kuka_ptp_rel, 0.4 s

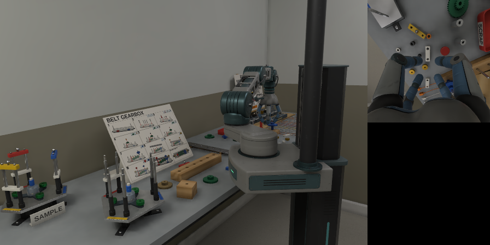R joints 70 51 59 42 0 79 -12, -153 -613 122, 0 0 -100, -31 -95 0, 47, tips 0 -33 158, 33 0 158, 0 33 158, -34 0 158. Torso joints 587. Base. Camera 330 1054 492, 1 -98 -22, -100 -1 -4

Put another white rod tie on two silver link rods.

PTP_REL {A1 -3.42, A2 3.83, A3 5.60, A4 1.44, A5 0.88, A6 -7.62, A7 -1.21}
GRIP(49.5)
